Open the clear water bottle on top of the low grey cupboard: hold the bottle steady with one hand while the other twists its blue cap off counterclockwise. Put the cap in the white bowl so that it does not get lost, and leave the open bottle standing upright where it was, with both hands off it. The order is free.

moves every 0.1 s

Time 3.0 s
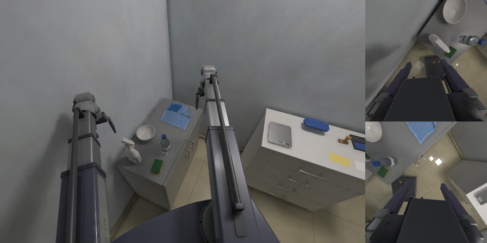C551 R534678427500600500593500538080e534615402 L399678373500600500593500537080e408615350

R500499499 L500499499500500500470
R498499502502498501500 L505499502502500501500
R495499506504494502500 L512499506506500502500
R492498510506489503500 L519498509509499504500
R489497512508487504500 L524496512512499505500
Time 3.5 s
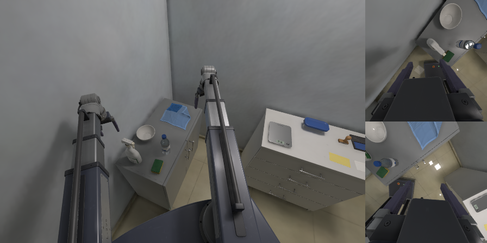C551 R532677430496600506588500548080e534615401 L405677376496599509592501538068e414615347

R486496512509485505500 L528495513513499505500
R484495511509485506500 L528493513513499505500
R481495509509485506500 L527491513514499505500
R480494507509485507500 L527490512514499505500
R478493505508485508500 L527488511513499506500
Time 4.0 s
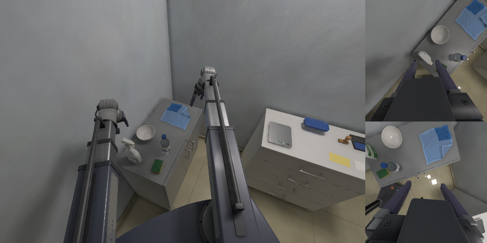C551 R522675435481596519571500570080e534615398 L420673384485593533592500540050e432615339

R478492503507486508500 L527487511513499506500
R477491501507485508500 L527485511513500505500
R476490498507485508500 L528484510514500505500
R475489495506485509500 L528482509513499505500
R475489493505485509500 L527481508513499506500
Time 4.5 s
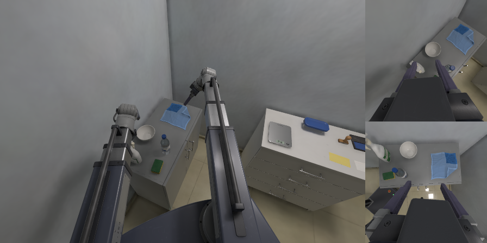C551 R509671435461589522549500587080e534615396 L435666389475581554591500542050e449615331

R475488491505485510500 L527480507513499506500
R475488489505485510500 L528479506513499506500
R476487486504486510500 L528478505513499505500
R476485483503485510500 L529476504513500505500
R477485480502485510500 L529475503513500506500
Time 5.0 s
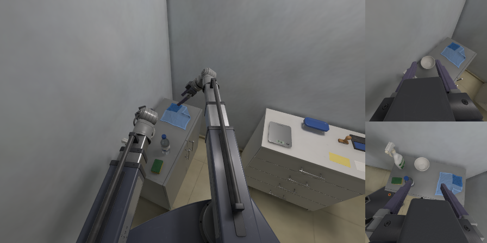C551 R496665428440579514523500597080e534615394 L450654393467563571590500543050e466615324

R478484478502485510500 L530473502513499506500
R479483476502485511500 L530473500513499506500
R481483474501485511500 L530472499513499506500
R483482472500485511500 L530471498513499506500
R485482471499485511500 L531471496513499506500
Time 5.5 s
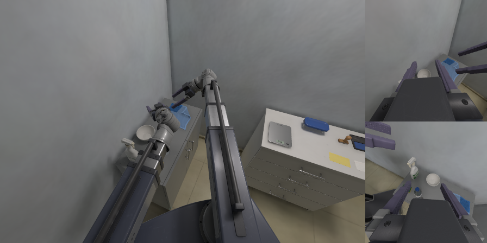C551 R486656414425566497496500600080e533615391 L467640393459540582589500545050e482615318

R488483473499486509500 L529473495512499506500
R491485476499488508500 L524476496510500505500
R494489483499492506500 L515483497507500503500
L506492498
hold
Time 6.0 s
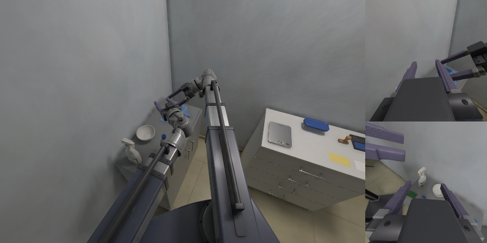C551 R483651406420557485481500598080e533615390 L476632391456527586589500545050e492615315

R499499500
hold
hold
hold
R498499499 L498499499
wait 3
R500500499 L499500500
R500503499e500503500 L499502500e500503500
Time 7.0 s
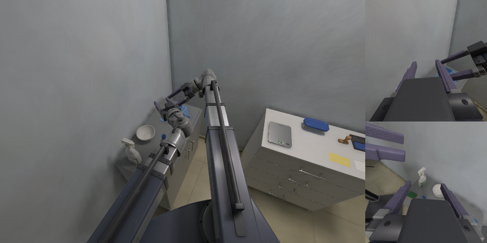C551 R483651406420557485481500598080e533615390 L476632391456527586589500545050e492615315

R499507499e500507500 L499506499e500507500
R499510500e500511500 L499510499e500511500
R499513500e500514500 L499513499e500514500
R499517500e500518500 L499516500e501518500
R499520499e500520500 L499520500e501520501
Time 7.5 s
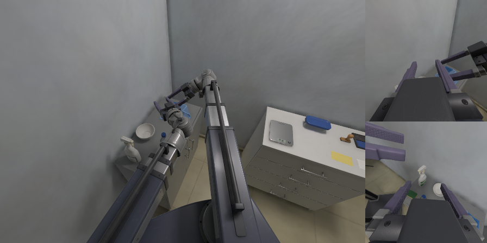C551 R483651406420557485481500598080e533615390 L475632391456527586589500545050e492615315

R499523499e499522499 L499523500e500522501
R499526499e499522499 L500526499e500522501
R499527500e498522500 L500527499e500522501
R500526500e499522500 L499525499e500522501
R500525500e500522500 L499524500e500522501
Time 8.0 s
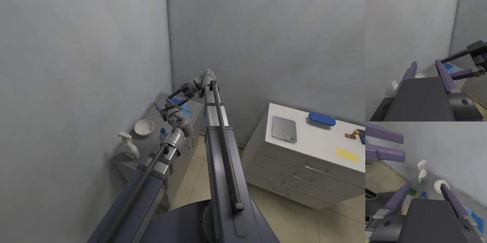C551 R483652406420559485481500598080e533615390 L476633391457528586589500545050e492615315

R499525499e499522499 L499524500e500522501
R499524499e499522499 L499523499e500522500
R499525499e499522500 L499524499e500522500
R500525500e500522500 L500525499e501522500
R500525500e500522500 L500524500e501522501
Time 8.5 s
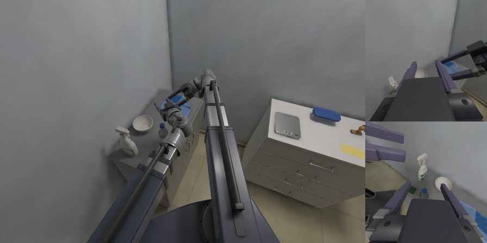C551 R483652406421559485481500598080e533615390 L476633391457528586589500545050e492615315

R500524499e500522500 L499524500e500522500
R499525499e499522499 L499524499e500522500
R499523500e500522500 L499523499e500522500
R499524500e500522500 L499523499e500522500
R500524499e500522500 L499524500e500522501
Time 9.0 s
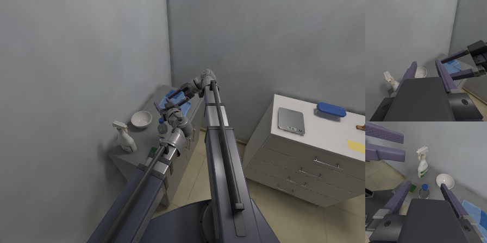C551 R483652406420559485481500598080e533615390 L475633391457528586589500545050e492615315

R499525499e499522499 L500524500e500522501
R499525500e499522500 L500524500e501522501
R499525500e499522500 L499525499e500522500
R500525499e500522500 L499524499e500522500
R500525499e500522499 L499524499e500522500
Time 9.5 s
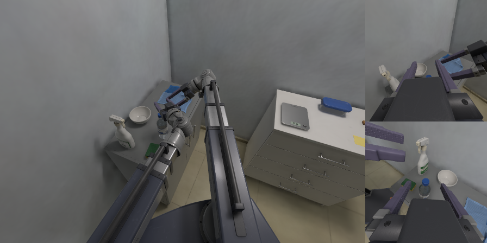C551 R483652405421559485481500598080e533615390 L475633391457528585589500545050e492615315

R499524500e500522500 L500524500e500522500
R499524500e500522500 L499523500e500522500
R499523499e500522500 L499522500e500522500
R500524499e500522500 L499524499e500522500
R500525500e500522500 L500524499e500522500
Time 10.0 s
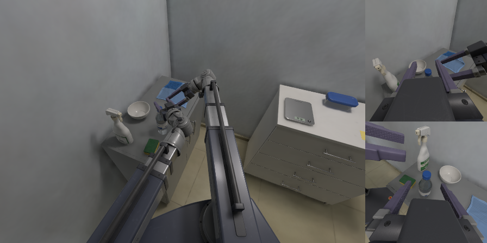C551 R483652405420559485481500598080e533615390 L475633391457528586589500545050e492615315

R499525500e499522500 L500524499e500522500
R499525500e499522500 L499524500e500522501
R499524499e500522500 L499524500e500522501
R500524499e500522500 L499524500e500522500
R500524499e500522500 L500523499e500522500
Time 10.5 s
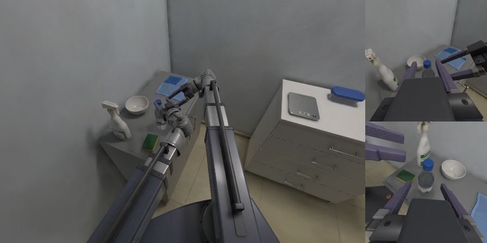C551 R483652405421559485481500598080e533615390 L475633391457528586589500545050e492615315

R500523500e500522500 L500522499e500522500
R499521500e501522501 L499520499e501522500
R499517500e501521500 L499517500e500521500
R499513499e501516500 L499513500e501516500
R500509499e500510500 L500509500e501510500
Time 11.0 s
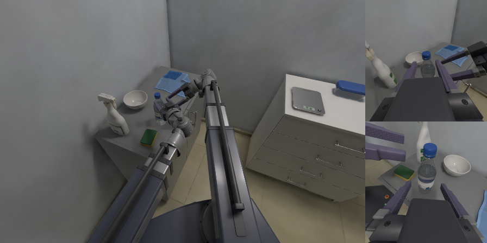C551 R483651405419557485481500598080e533615390 L475632391456527586589500545050e492615315

R500505500e500506500 L500505499e500506500
hold
hold
R499499499
hold
L499499500
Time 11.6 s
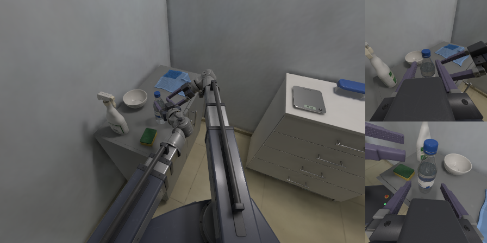C551 R483651405420557485481500598080e533615390 L476632391456527586589500545050e492615315

R497499499 L498499502
R483498497 L492498515501500500500
R469497495500500501500 L486497528501500501500
R468497495 L485497529
R474498496 L488498523
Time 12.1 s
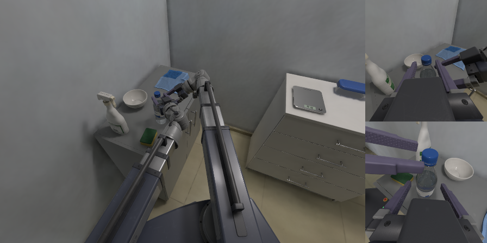C551 R473650404419557484481500598080e526615389 L471631400456526586589500545050e489615323

R482498497 L491498516
R487498497 L493499512
R492498498 L496499507
R497499499500500500500
hold
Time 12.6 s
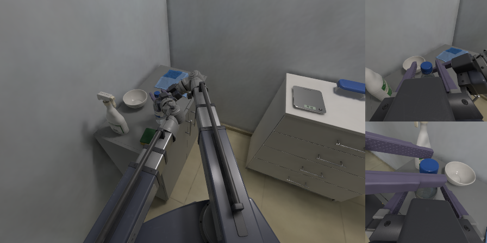C551 R467650403419556484481500598080e520615388 L468631406456526586589500545050e487615328

R500499500
hold
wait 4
R500499499500500500495 L501500500500507500500
L502501500499515499500
L502501500499521499500
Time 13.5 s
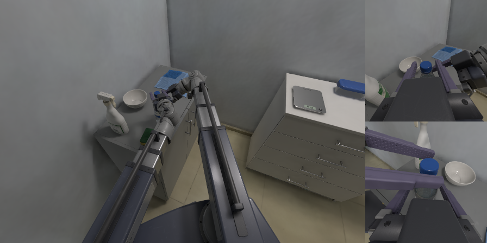C551 R467650403419556484481500598075e521615388 L469632406469527591595500532050e483615326

R499499500500500500495 L503500500500524500500
L502498499500520500500
R499499500500500500495 L501498499500515500500
L501499500500513500500
R500499499500500500495 L501499500500512500500
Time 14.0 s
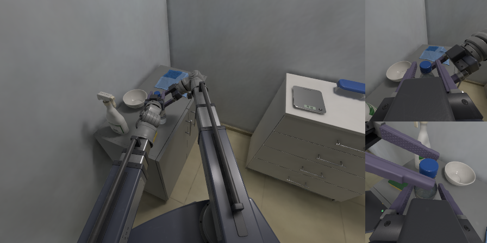C551 R467650403419556484481500598062e521615388 L470632406499526596600500501050e468615321

L501499499500511500500
R500499500500500500495 L501499499500511500500
L501500500500511500500
R500499500500500500495 L501499500500510500500
L501499499500510500500
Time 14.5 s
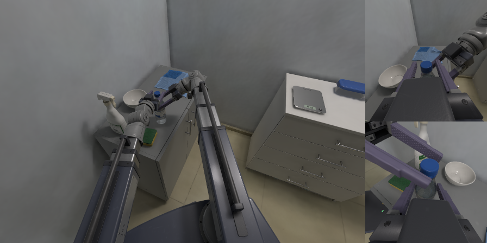C551 R467650403419556484481500598057e521615388 L470632406518526595598500482050e459615322

R500499500500500500495 L502500499500512500500
L502500499500518500500
R499499500500500500505 L503499499500523500500
L503497499501526500500
L503497499501526500500
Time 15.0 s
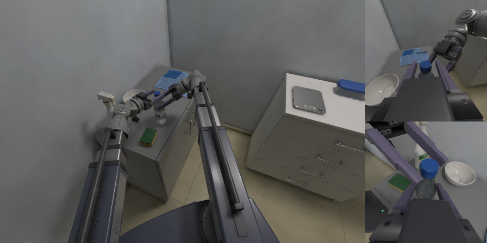C551 R467650403419556484481500598056e521615388 L472632406551526582585500447050e444615329

L502498498501523500500
R500499499500500500505 L502499498500518500500
L501499498500511500500
hold
L500499499
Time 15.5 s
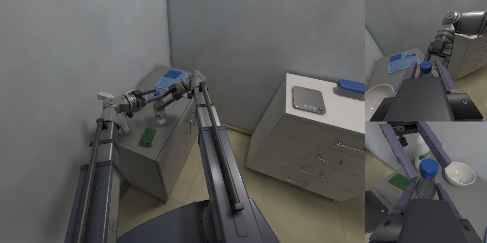C551 R467650403419556484481500598056e521615388 L472631405568526568571500429050e434615338

hold
L500499500500500500460
L500499500500500500460
L500499500500500500460
hold
hold
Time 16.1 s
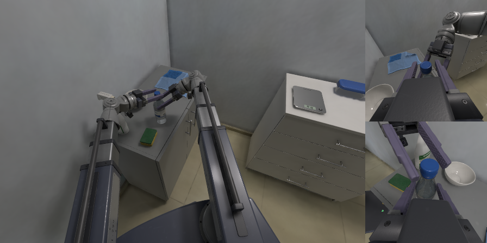C551 R467650403419556484481500598055e521615388 L472631405568526568571500429043e434615338

L500499499500500500460
L500499499500500500466
R499499500
L500499499500499500500
L499499499500495500500
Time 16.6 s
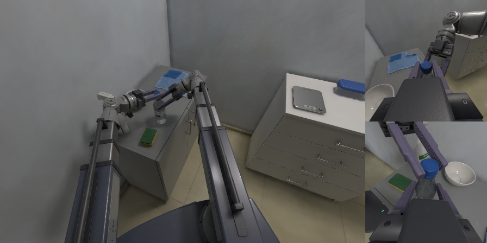C551 R467650403419556484481500598056e521615388 L472631406568526569571500430030e434615338

L498499500500490500500
L498499501500485500500
R500499500500502500500 L498500501500482500500
R500499500 L498500501500481500500
L497500501500481500500
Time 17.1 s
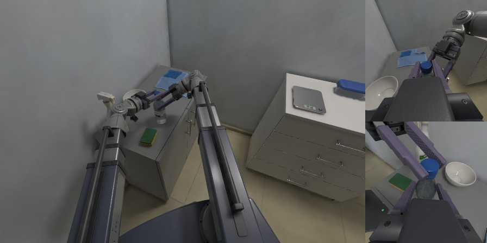C551 R467650403419556483480500598056e521615388 L471631406549526583586500449030e444615329

L497500500500480500500
L497500500500481500500
L497500500500483500500
L497501500499484500500
L498501500499486500500
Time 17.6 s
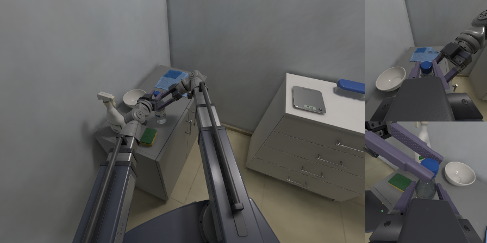C551 R467650403419556485481499598056e521615388 L470631407520526595598500480030e457615322

L498500500500488500500
L499501499499490500500
L499501499499490500500
L498501499499488500500
L498501499499487500500
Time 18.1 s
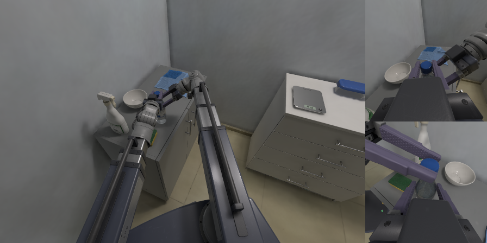C551 R467650403419556485481499598056e521615388 L470631406500526597600500500030e467615321

L498501499499485500500
L497500499500483500500
L497500499500482500500
L497500499500482500500
L497500499500482500500
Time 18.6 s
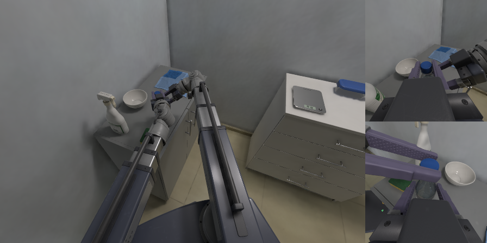C551 R468650403419556484481500598056e521615388 L469631406471526592595500530030e480615325

L497499499500485500500
L498499499500489500500
L498499499500494500500
hold
hold
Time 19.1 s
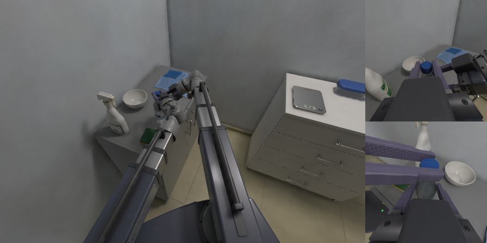C551 R467650403419556484481500598056e521615388 L468631406456526586589500545030e487615329

L499499499500500500516
hold
hold
hold
hold
